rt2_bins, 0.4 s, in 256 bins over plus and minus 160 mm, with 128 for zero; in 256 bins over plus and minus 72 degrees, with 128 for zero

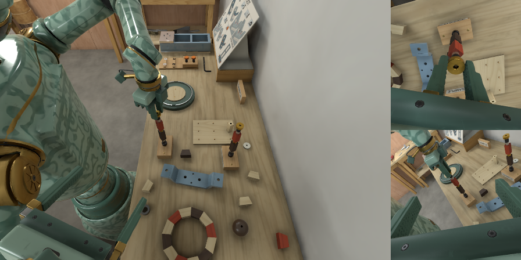R 261 -328 391, 54 77 -33, 73 -62 -28, 110. L 380 -41 237, 0 1 -100, 70 71 0, 24. Base. Camera 367 -473 705, 19 56 -81, 95 -32 0

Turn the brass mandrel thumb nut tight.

0 128 128 128 128 128 128 0 128 128 128 128 128 128 213 128 128 128
